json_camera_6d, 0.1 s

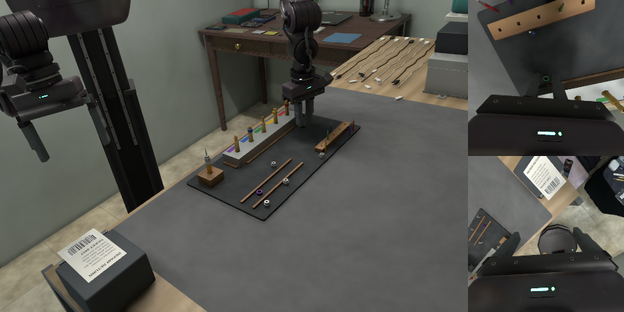R -303 -19 695, 24 88 42, -96 27 -1, 110. L 203 -104 1055, 13 83 53, -87 36 -35, 24. Base. Camera 539, -13 -83 -54
{"right": {"position": [-0.303, -0.019, 0.695], "rotation": [0.121, 0.399, -0.909, -0.962, 0.272, -0.009], "gripper": 0.110}, "left": {"position": [0.203, -0.104, 1.055], "rotation": [0.481, 0.418, -0.771, -0.867, 0.359, -0.346], "gripper": 0.024}, "base": [0.000, 0.000, 0.000]}

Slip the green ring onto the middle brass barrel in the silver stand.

{"right": {"position": [-0.303, -0.019, 0.695], "rotation": [0.121, 0.399, -0.909, -0.962, 0.272, -0.009], "gripper": 0.110}, "left": {"position": [0.203, -0.096, 1.060], "rotation": [0.481, 0.419, -0.770, -0.867, 0.359, -0.346], "gripper": 0.024}, "base": [0.000, 0.000, -0.001]}
